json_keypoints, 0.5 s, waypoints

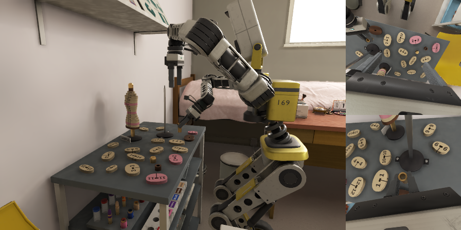R 407 -63 71, 66 24 -71, 34 -94 0, 21. L 375 150 318, 0 0 -100, 0 100 0, 110. Base. Camera 128 1033 391, 27 -93 -23, -96 -28 0
{"right": {"points": [327.2, -91.4, 156.3, 400.0, -43.5, 71.4, 413.8, -81.6, 71.4]}, "left": {"points": [374.6, 150.5, 438.3, 374.5, 215.4, 318.2, 374.7, 85.4, 318.3]}, "base": [0.0, 0.0, 0.000]}

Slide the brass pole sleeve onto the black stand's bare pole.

{"right": {"points": [345.9, -95.9, 352.2, 416.7, -45.6, 267.3, 431.5, -80.5, 267.3]}, "left": {"points": [374.5, 150.5, 438.4, 374.4, 215.4, 318.3, 374.7, 85.4, 318.4]}}
